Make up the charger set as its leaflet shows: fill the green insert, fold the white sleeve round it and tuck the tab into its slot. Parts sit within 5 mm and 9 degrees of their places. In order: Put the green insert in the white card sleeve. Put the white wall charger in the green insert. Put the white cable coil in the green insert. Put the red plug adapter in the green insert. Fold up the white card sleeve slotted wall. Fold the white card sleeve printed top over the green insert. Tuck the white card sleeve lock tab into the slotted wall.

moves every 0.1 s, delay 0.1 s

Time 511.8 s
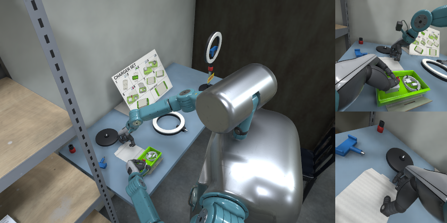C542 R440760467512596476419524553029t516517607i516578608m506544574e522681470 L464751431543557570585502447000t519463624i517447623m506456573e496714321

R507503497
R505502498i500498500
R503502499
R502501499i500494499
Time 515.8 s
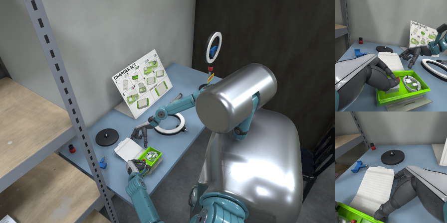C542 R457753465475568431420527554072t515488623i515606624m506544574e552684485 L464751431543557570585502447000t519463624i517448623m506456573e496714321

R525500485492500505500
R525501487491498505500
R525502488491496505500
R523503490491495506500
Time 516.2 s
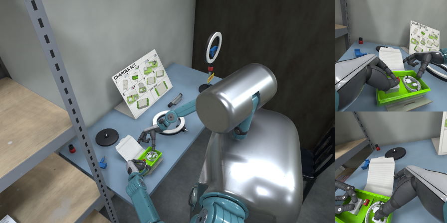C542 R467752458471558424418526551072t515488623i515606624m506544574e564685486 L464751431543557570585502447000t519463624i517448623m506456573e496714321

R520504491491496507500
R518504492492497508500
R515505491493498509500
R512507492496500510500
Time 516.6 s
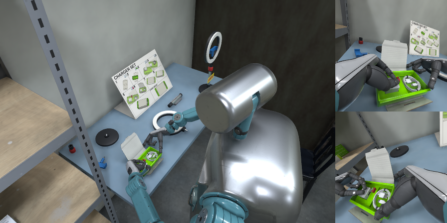C542 R476753454470545416413522544073t515488623i515608623m506544574e574693480 L464751431543557570585502447000t519463624i517448623m506456573e496714321

R510509494499501512500i500497501
R507511496502501513500
R505513497505501513500i500497501
R502510495505507509500i500497501
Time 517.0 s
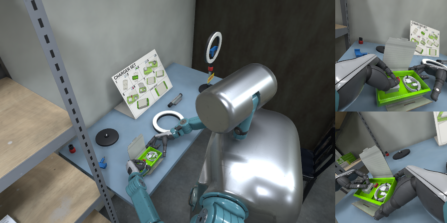C542 R480756452461539417411507545073t515488623i515607623m506544574e581703470 L464751431543557570585502447000t519463624i517448623m506456573e496714321

R499506492502514504500i500496501
R498502493500513501500
R499501496i500496502
Ri500496502
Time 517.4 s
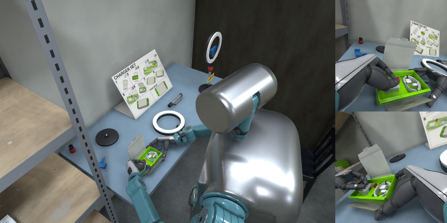C542 R479758450447539425419500558073t515487623i515607623m506544574e587709460 L464751431543557570585502447000t519463624i517448623m506456573e496714321

Ri500495502
R498501499500500500500
hold
hold
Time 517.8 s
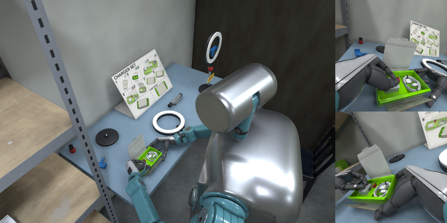C542 R479758450446539425419500559073t515487623i515606624m506544574e587709459 L464751431543557570585502447000t519463624i517448623m506456573e496714321

R498501499501499500500t500508503e497498504
R497501500501498500500t500512503i500493502m500500498e496499505
R497501500500498500500t499516504i500489503m500500497e496500503
Ri501489503m500500497
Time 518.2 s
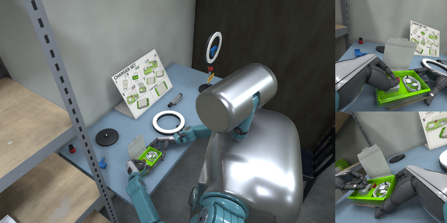C542 R479758451446539425418499558068t516491624i515604624m506544573e587708460 L464751431543557570585502447000t519463624i517448623m506456573e496714321

Rm500500497
Rm500500497
Ri500493502m500500497
Rm500500497
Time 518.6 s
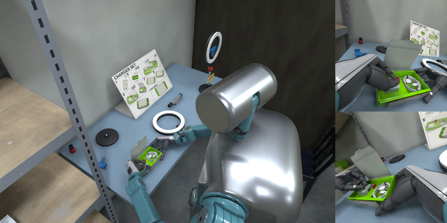C542 R479758451446539425419499558064t516494625i515601625m506544569e586709460 L464751431543557570585502447000t519463624i517448623m506456573e496714321

hold
Ri501492502m500500497
Rt498510501i501490502m500500497
Ri501489503
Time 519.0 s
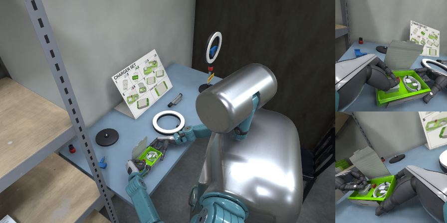C542 R479758451446539425418499558063t516495625i515602625m506544566e586709460 L464751431543557570585502447000t519463624i517448623m506456573e496714321

R497502497t498511502m500501498
hold
hold
Rt497511502
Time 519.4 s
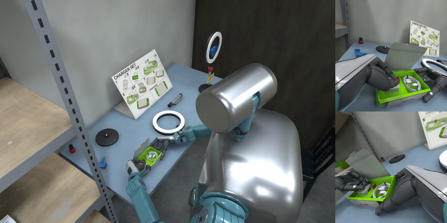C542 R479758451446539425419499558062t516495625i516600626m506545563e586709460 L464751431543557570585502447000t519463624i517448623m506456573e496714321

hold
L499500500499500500500
L501499499498501499500t496508501i498488503m500500501
L502496499498500500500t496515501i498481502
R499501498501499500500 L502489498498500501500t498519500i499480500m500500501
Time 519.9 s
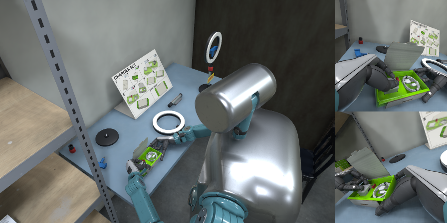C542 R479758451447539425418500558063t516495625i516600626m506545563e586709461 L464750431544558569584501446004t517468624i516440625m506456573e496714320

L501481496498500502500t499516500i500484500
L499479485496501507500t500509500
L498481475493502512500t500503500
L493481474492502514500
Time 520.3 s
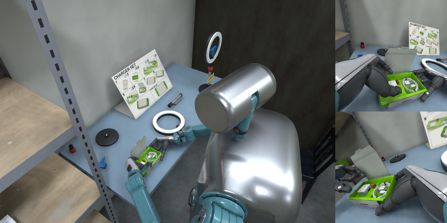C542 R479758450447539424418500557063t516495625i516600626m506545563e586709461 L464743426539564566584504446031t515485625i516422625m507456574e498715317

L487482482493502513500
L479485499496501508500
L476488514
L488492524
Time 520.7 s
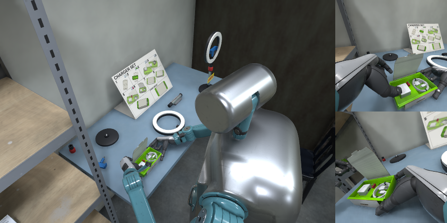C542 R479758450447539424418500557063t516495625i516600626m506545563e586709461 L457737422530575559582512444031t515485624i516421625m507456574e495714313

L503496526
L507498517
L503499506
hold
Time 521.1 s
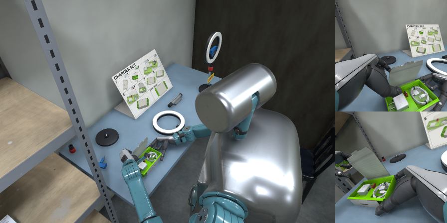C542 R479758450447539424418500557062t516495625i516600626m506545563e586709461 L457735430530575559582512444031t515485624i516421625m507456574e492712321

hold
L511503491500499499500
L523507481500499498500
L530513479498499496500i500501500
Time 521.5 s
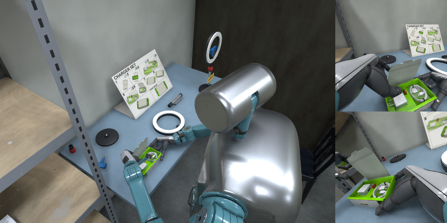C542 R479758450447539424418500557063t516495625i516600626m506545563e586708461 L460736427530575559582511444031t515485624i516421625m507456574e494713320

L532517485497499494500
L531519499495500493500
L529519511493500494500
L524516518489498495500i499500500e510500525
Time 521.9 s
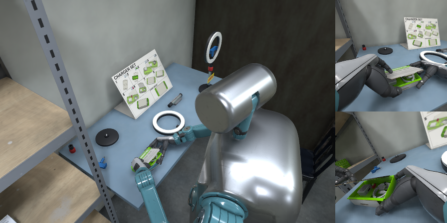C542 R479758450447539424418500557062t516495625i516599626m506545563e586709461 L473742423535575556583502445031t515485624i516421625m507456574e503718315

L519513518486494495500e504496528
L510507512489487494500e501495522
L503503507494483494500e500497513
L498502504498488498500i500501500e496498506
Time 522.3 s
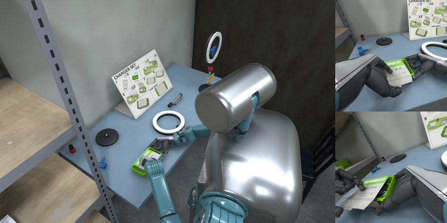C542 R479758450447539424418500557062t516495625i516599626m506545563e586708461 L480747429535580548589487457031t515485624i515421625m507456574e506717325

L495501505500496502500e493497502
L493501505501500504500e491497500
L493502504502500505500e493498498
L497504502504500509500i500499500e501502494
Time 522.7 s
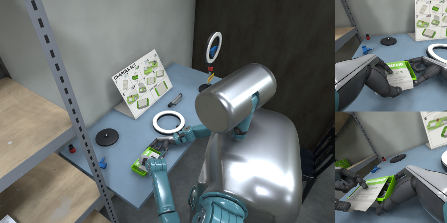C542 R479758450447539424418500557062t516495625i516599626m506545563e586709461 L477748431530581551592489463031t515485624i515423625m507456574e504716326

L501505499505500513500e510505490
L504506498506500516500e517508488
L504505499507500518500e520508489
L504506499508500519500
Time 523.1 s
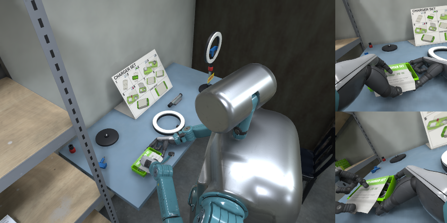C542 R479758450447539424418500557062t516495625i516600626m506545563e586708461 L477749431514581557593510464031t515485624i515422625m507456574e506717323

L503507499508500519500
L503507499507500517500
L503507499506500516500e520504497
L502506499506500515500e514503498
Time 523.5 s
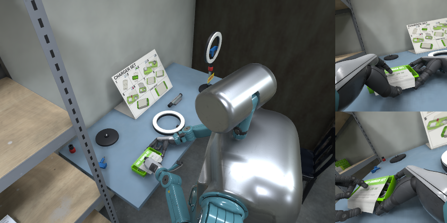C542 R479758450447539424418500557062t516495625i516600626m506545563e586708461 L478751431494575566586537466031t516485625i515422625m507456574e516720320

L502506499505500513500e508501499
L498502502503500505500t498500500e499499501
L495500504500500498500
L494499504498500495500
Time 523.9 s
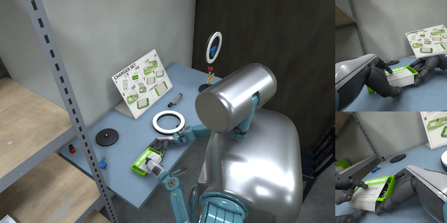C542 R479758450447539424418500557062t516495625i516600626m506545563e586708461 L478753431485570570581550468032t515485625i515422625m507456574e520721319

L495499503498500496500
L497499502t500498500
hold
Lt500497499
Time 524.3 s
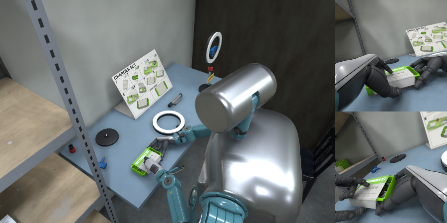C542 R479758450447539424418500557062t516495625i516600626m506545563e586708461 L476752432488572568583545467033t514487625i515422625m507456574e516720320

hold
Lt500497499
Lt501497500
hold
